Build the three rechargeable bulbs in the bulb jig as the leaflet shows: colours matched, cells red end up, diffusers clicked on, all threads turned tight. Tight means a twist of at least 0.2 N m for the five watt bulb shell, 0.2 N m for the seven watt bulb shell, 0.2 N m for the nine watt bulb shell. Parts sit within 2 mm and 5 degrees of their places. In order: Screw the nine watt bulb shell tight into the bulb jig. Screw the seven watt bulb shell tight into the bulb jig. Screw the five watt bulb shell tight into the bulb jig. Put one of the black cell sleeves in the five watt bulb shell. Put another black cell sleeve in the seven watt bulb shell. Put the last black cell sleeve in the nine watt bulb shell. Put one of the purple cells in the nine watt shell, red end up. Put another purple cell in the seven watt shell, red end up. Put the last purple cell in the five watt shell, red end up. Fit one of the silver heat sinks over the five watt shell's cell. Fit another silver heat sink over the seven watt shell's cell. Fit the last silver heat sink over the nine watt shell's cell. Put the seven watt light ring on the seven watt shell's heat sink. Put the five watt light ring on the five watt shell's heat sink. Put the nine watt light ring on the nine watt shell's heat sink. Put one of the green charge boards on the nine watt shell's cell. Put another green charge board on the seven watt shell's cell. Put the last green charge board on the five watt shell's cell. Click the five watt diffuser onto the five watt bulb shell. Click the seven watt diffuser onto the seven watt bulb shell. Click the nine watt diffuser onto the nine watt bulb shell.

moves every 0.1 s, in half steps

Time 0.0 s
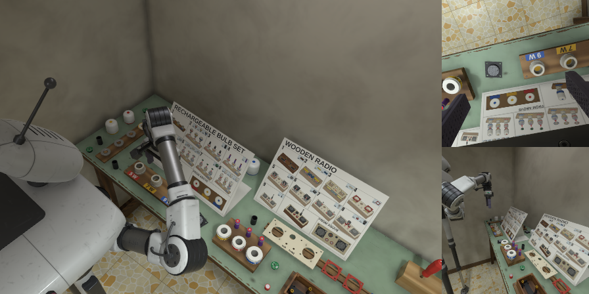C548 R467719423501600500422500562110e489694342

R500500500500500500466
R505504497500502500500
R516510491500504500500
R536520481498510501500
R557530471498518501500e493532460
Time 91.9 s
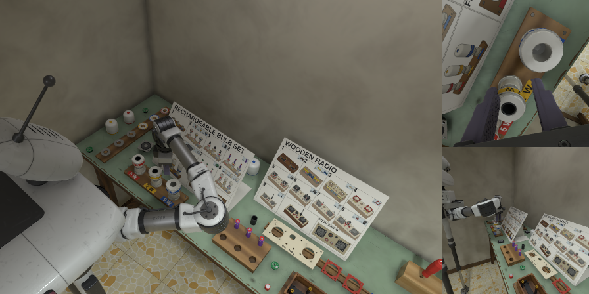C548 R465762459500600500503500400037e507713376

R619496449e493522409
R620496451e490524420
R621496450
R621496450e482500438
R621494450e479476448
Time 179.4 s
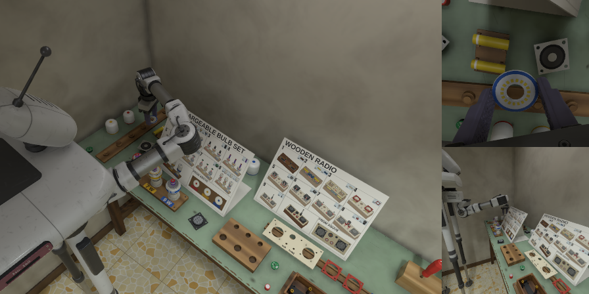C548 R441763525500600501465501406049e485707446

R520498368498516501500
R524500370498516501500e537496381
R531500371498516501500
R537498374498516501500
R543496375498516501500
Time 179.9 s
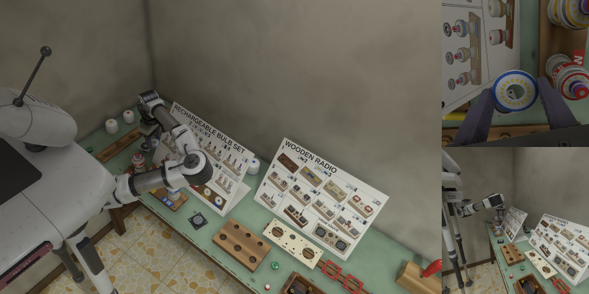C548 R448762490501600501451501413049e494704412

R548496377498514501500e499516352
R553498381498514501500e488524349
R555498391498514501500e476526361
R551498405498512501500
R539498433498510501500
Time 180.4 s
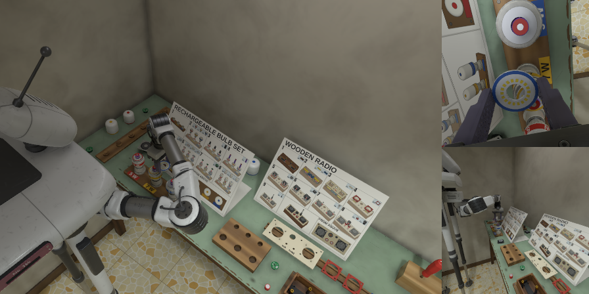C548 R462762460501600500440501420049e489710374

R527498459498506501500
R513500483
R504500495
hold
hold
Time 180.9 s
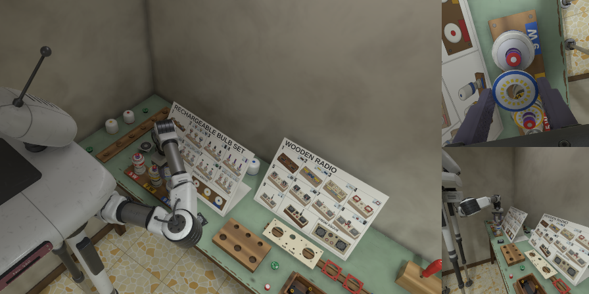C548 R466761454500600500438500422049e487711367

R508508490
R519514482
R523520475
R521522476
R514524485
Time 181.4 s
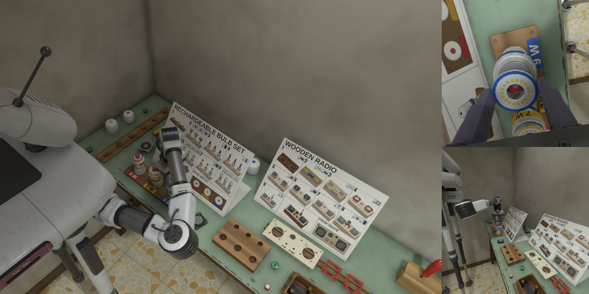C548 R470765450500600500438500422049e484715361

R506524494
R502526499
R500526500
R500516500
hold
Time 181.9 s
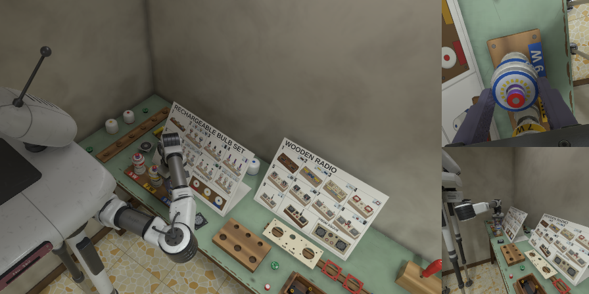C548 R471771449500600500438500422049e484717360

R500502500
hold
R500502500500500500511
hold
hold
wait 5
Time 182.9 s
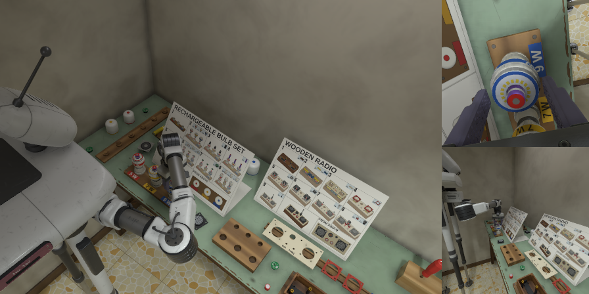C548 R471772449500600500438500422060e484717360

R500486500e501502502
R500470500500500500482
R505452497
R515444489
R536458474
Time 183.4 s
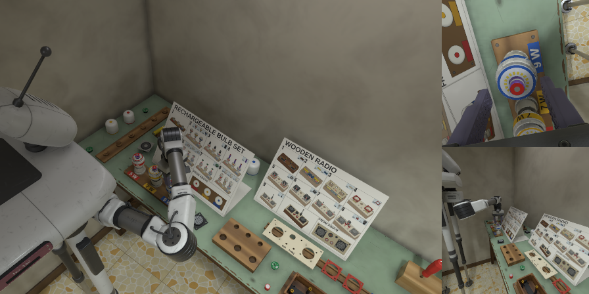C548 R472762448500600500438500422049e483714359

R559480458
R579496442e463514445
R594504431e452496442
R599506428
R599504428
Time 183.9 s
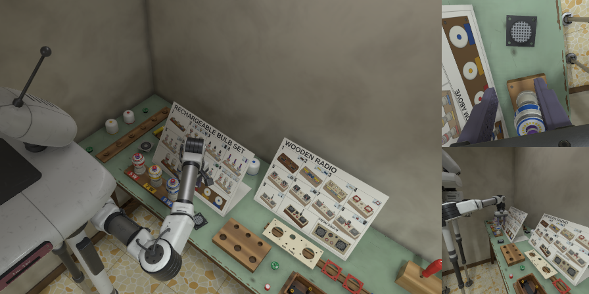C548 R494760432500600500438500422042e473716345

R599504428
R601506427
R601506427e480482486
R600506425e487478494
R599504428
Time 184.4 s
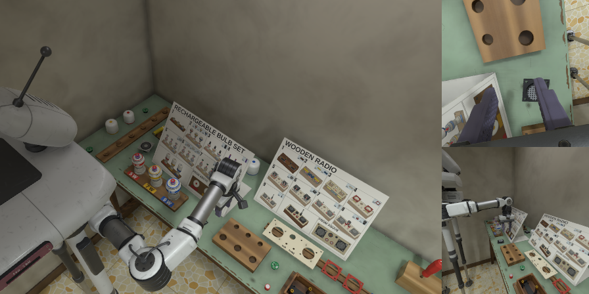C548 R521761412500600500438500422042e468716340

R600504430
R602504429
R599504428
R599506428
R600508430
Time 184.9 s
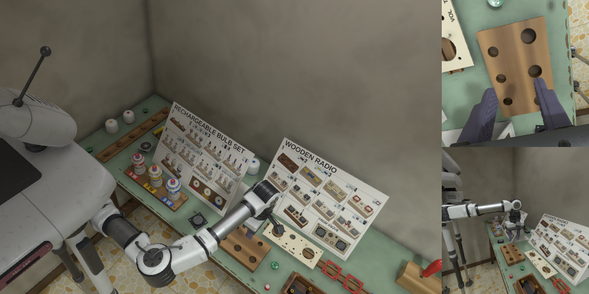C548 R548762392499600501438500422042e473718345

R596522434
R584540442
R561562457
R537574476
R520562491
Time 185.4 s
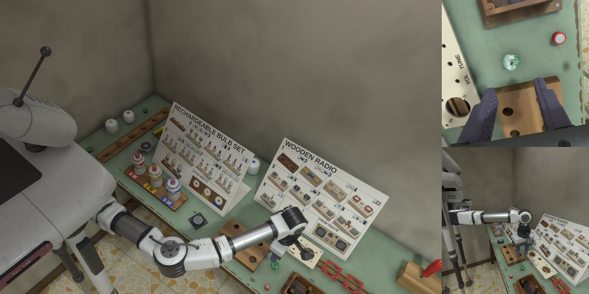C548 R567774378500600501438500422042e481724353

R509540499
R501520502
hold
hold
hold
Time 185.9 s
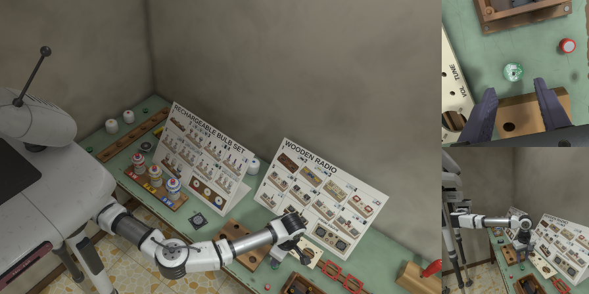C548 R568780378500600500438501422042e481727353

R503514501
R503530501
R501550502498500501500
R501562502
R502554503
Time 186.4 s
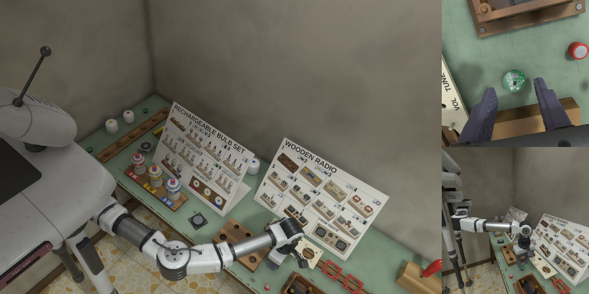C548 R568790378500600500438500422042e482732353

R501538502
R500518500
R499506498
hold
R500500500500500500460
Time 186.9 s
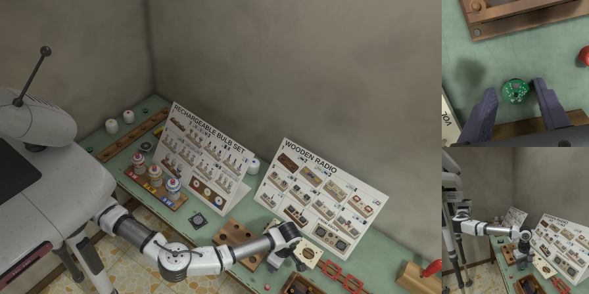C548 R568795378500600500438500422042e482734353

R500500500500500500460
R500500500500500500460
hold
R500500500500500500471
hold
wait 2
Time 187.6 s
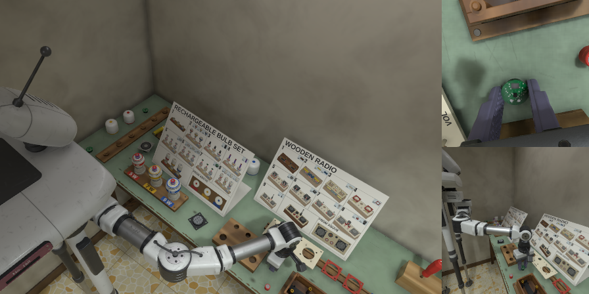C548 R568795378500600500438500422028e482734353

R500484500
R500464500
R497432502
R489406509
R471394522
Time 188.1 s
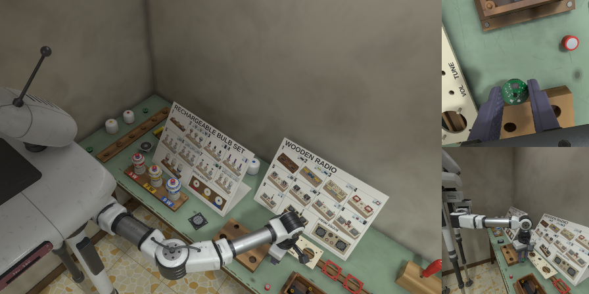C548 R567778380501600499438500422028e481727352

R451396538e476452479
R430416555e469464472
R412442568
R400466575501500502500
R393486579
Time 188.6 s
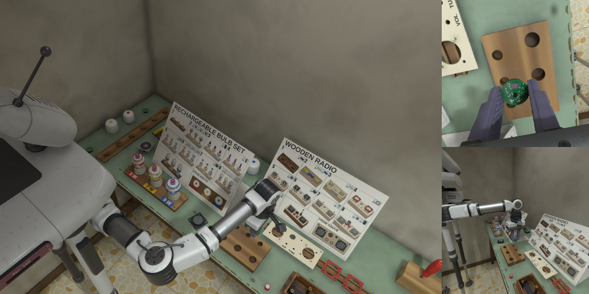C548 R544761397501600499438500422028e473717345

R393496579
R394498581
R392498582
R392500582503500501500
R392500582e503494505
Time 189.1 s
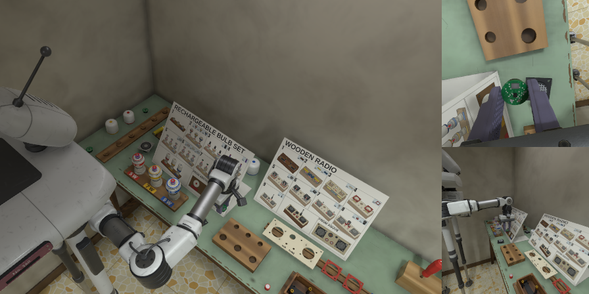C548 R515761418502600499438500422028e468714341

R392498582e514494515
R392498582
R392500582
R392500582
R394498581
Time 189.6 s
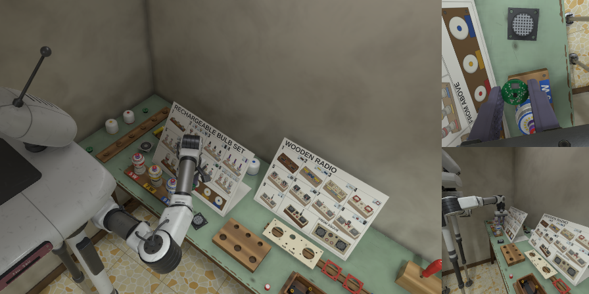C548 R486761440501600499438500422028e474708349

R401498577
R414500567
R436500549
R460500530
R480500514
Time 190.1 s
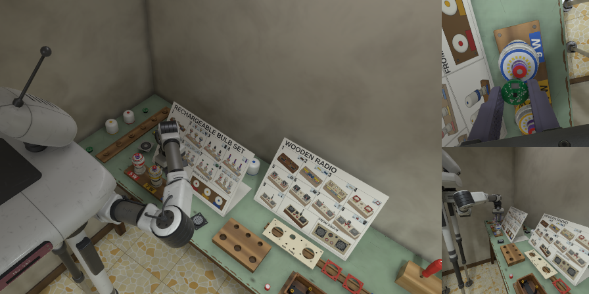C548 R470760452501600499438500422028e481701363

R494500506501500502500
hold
R500500500
R501500497
R505508488e499514487
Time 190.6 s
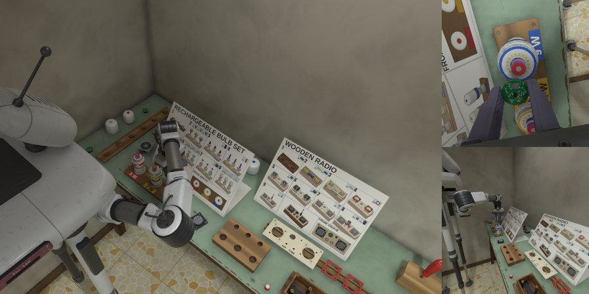C548 R469761452500600500438500422028e481701363

R508516482
R508520482
R506522487
R503522494
R501520497
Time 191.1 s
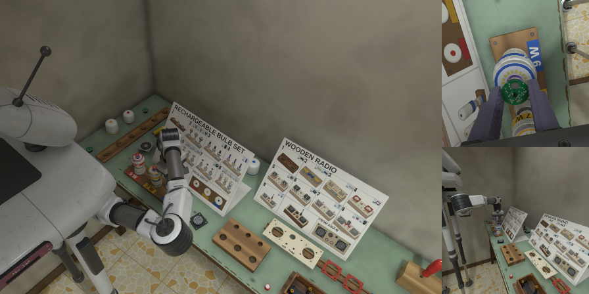C548 R471766449500600500438500422028e480705359

R500514500
hold
R500500500
hold
R500500500500500500511
hold
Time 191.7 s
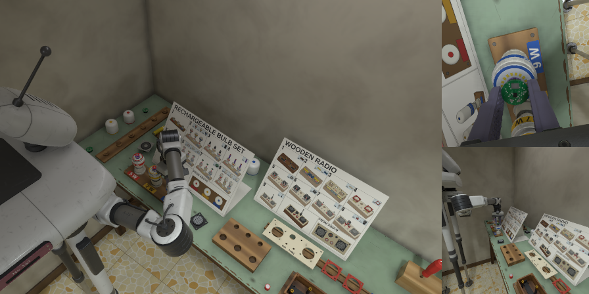C548 R471767449500600500438500422028e481706359

hold
hold
hold
hold
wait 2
R500484500
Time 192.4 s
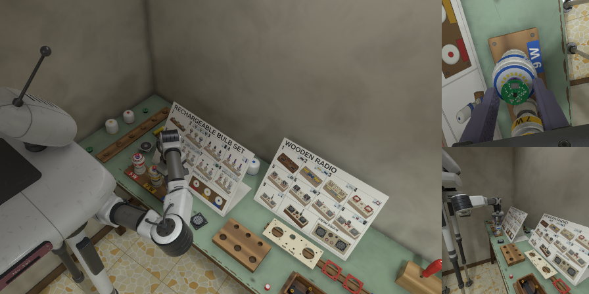C548 R470767449500600500438500422039e481705359

R499468503500500500503
R491462519
R481464543
R467480575e533474585
R455498601e555502621
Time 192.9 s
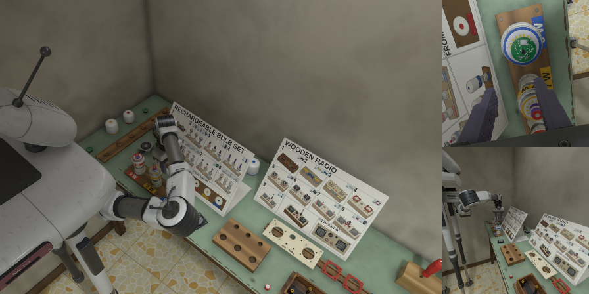C548 R465759461500600500438500422042e484699370

R448506614e552506641
R446508617e533492647
R444508618e514484647
R447508619e501486643
R448508621e489492639
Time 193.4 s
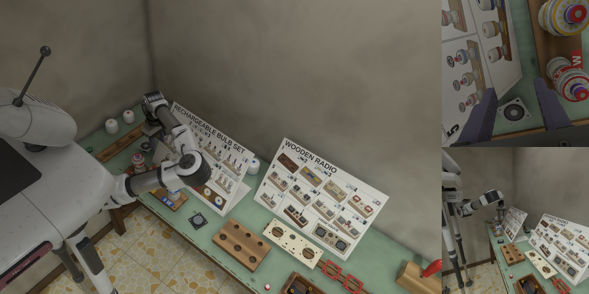C548 R450761493500600499438499422042e492698410

R448506621e478496636
R451506622502500499500e470504631
R454506624e463510626
R457506625e455516621
R462504624
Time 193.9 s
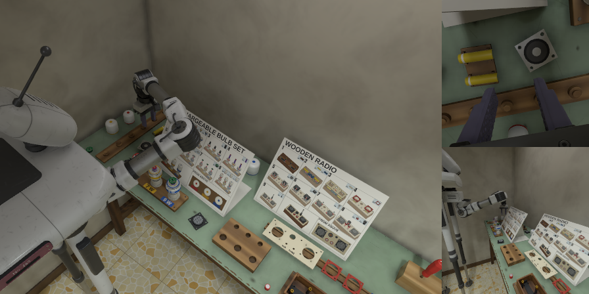C548 R437762527500600499438499422042e483699446

R464504625502500499500
R465504627
R468504628
R471504628
R475516624501500497500
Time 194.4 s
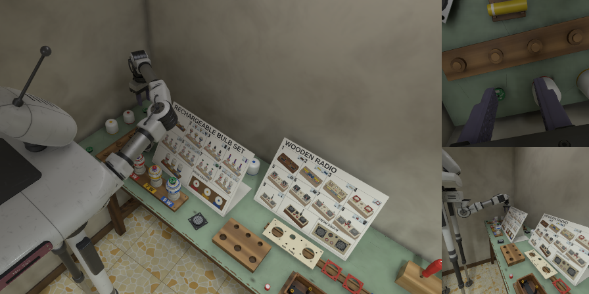C548 R427763561499600499438499422042e461707475

R477532615
R484556588
R493574555503500498500
R502566527
R504546511
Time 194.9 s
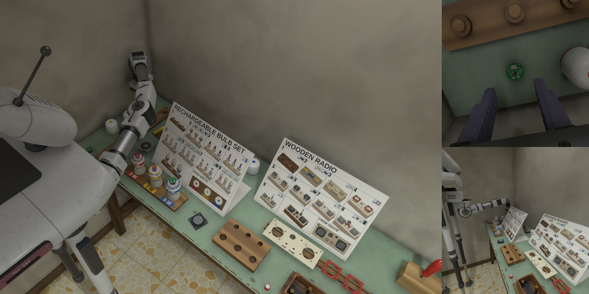C548 R423777578500600499438499422042e440720490

R504524502
hold
hold
hold
hold
hold
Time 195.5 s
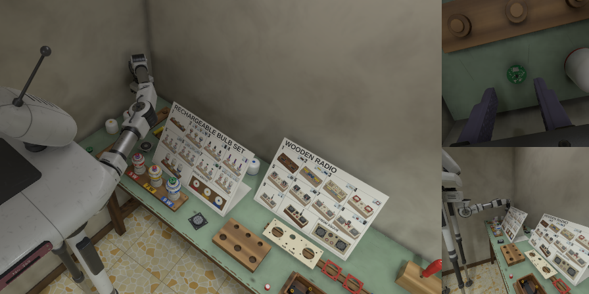C548 R424780578500600500438500422042e441721490

R500514500
R498530501
R497550502
R497562502
R497554499
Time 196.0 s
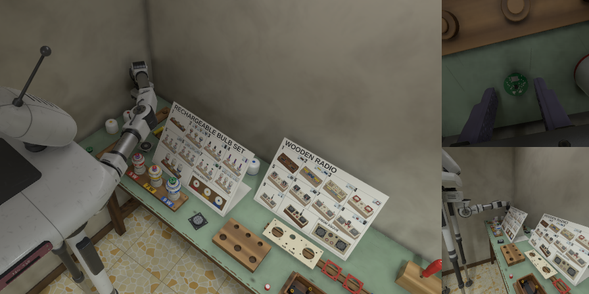C548 R423791579500600500438500422042e441726490

R497538499
R500518500
R500506500
hold
R500500500500500500460
R500500500500500500460
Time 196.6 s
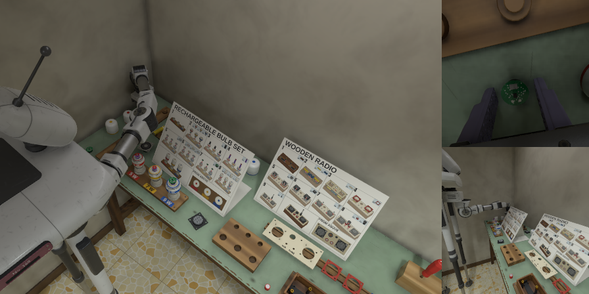C548 R423795579500600500437500422042e441728491

R500500500500500500460
R500500500500500500464
hold
hold
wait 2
R500486500
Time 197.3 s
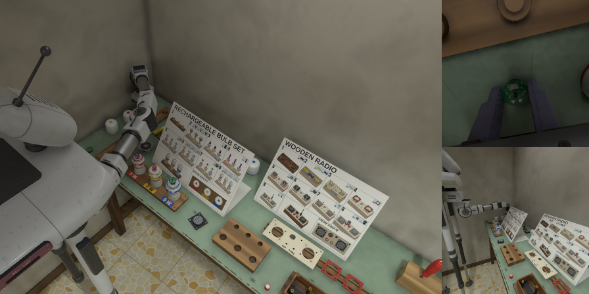C548 R423795579500600500438500422028e441728491

R500468500
R501442497500496500500
R501420490500490500500
R499402475500488500500
R500398456498486501500
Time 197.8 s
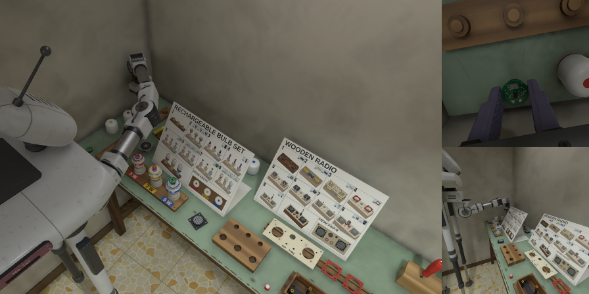C548 R423775575501600501443501418028e444719488

R501408430498484501500
R499426410499484503500e575432438
R498450394498486501500
R498470383498486501500
R498484378497486502500e575474422
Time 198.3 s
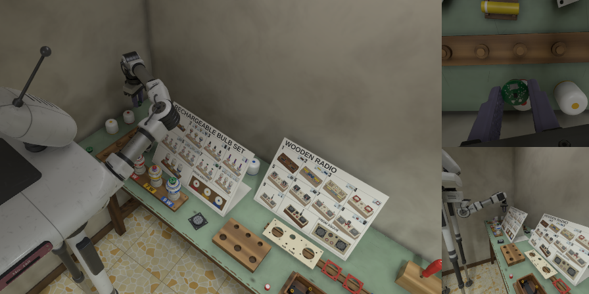C548 R422760548501600501456502410028e464702470

R497490376497486502500e573500427
R496492379497484502500e566502427
R498492378498484501500e556490421
R497492376498484501500e547486419
R495492377498486501500e541490420
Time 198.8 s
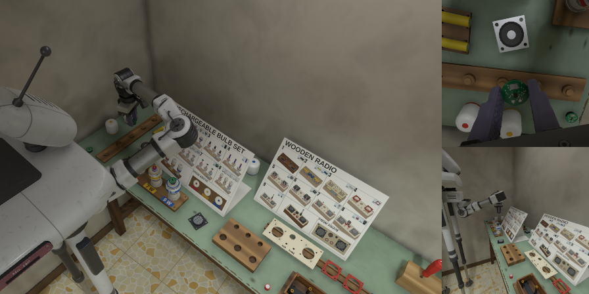C548 R422757514501600501470501405028e480699449

R496490379497486502500
R497490381497486502500
R498492390499486503500
R498494406499488503500
R498496434498492501500
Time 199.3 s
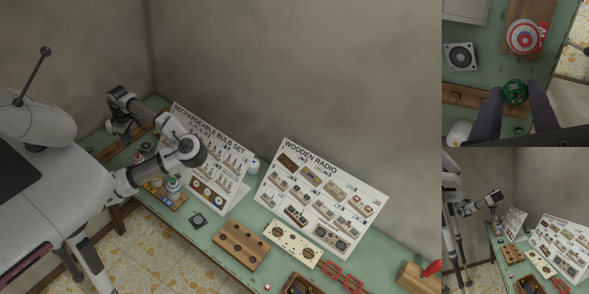C548 R422756486500600501481501402028e489697427

R497498460498494501500
R498500480e504508491
Re503508501
R500500500
hold
B500499500
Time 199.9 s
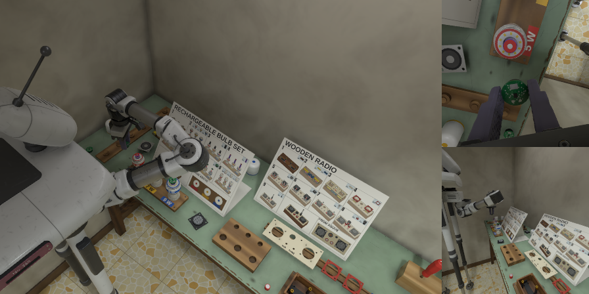C548 R421755482500600500483500401028e490699423

B500495500
B502488500
B503479500
B504471500
B505466500
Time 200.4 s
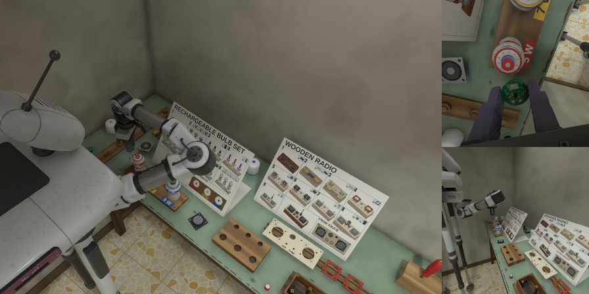C548 R428755478500600500483500401028e497699419

B505464500
B505465500
B505467500
B504472500
B503479500
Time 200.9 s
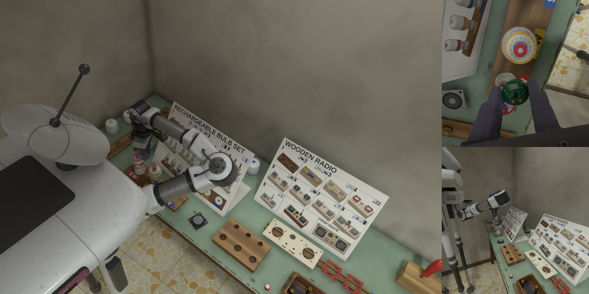C548 R445755468500600500483500401028e513699410

B502487500
hold
hold
R498502501 B500500500
R500510500
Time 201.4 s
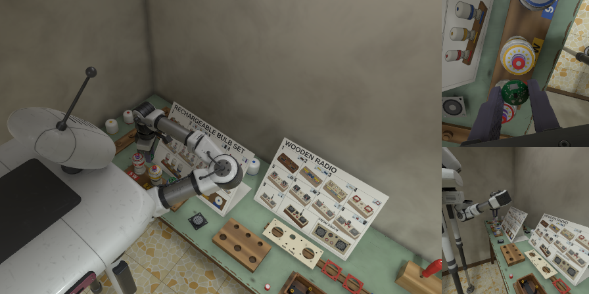C548 R447756467500600500483500401029e516699408

R503518498500498500500
R502522499
R500522500500498500500
R500514500
hold
